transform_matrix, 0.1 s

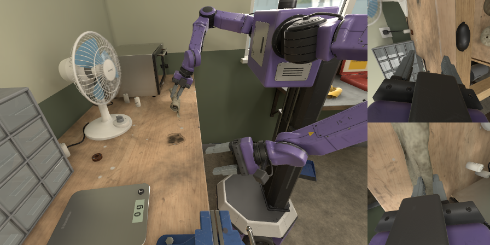R 505 -36 226, 47 8 -88, 87 15 47, 21. L 314 408 203, 92 -14 -38, -32 30 -90, 61. Base. Camera 340 810 592, 13 -84 -53, -99 -11 -5
right matrix: -0.173 0.866 0.468 0.505 0.985 0.154 0.080 -0.036 -0.003 0.475 -0.880 0.226; gripper: 0.021
left matrix: -0.239 -0.325 0.915 0.314 -0.942 0.305 -0.138 0.408 -0.234 -0.896 -0.379 0.203; gripper: 0.061
base: 0.000 0.000 0.000

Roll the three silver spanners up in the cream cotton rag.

right matrix: -0.173 0.890 0.422 0.485 0.985 0.156 0.075 -0.039 0.001 0.428 -0.904 0.208; gripper: 0.011
left matrix: -0.094 -0.236 0.967 0.288 -0.977 0.209 -0.044 0.408 -0.192 -0.949 -0.251 0.146
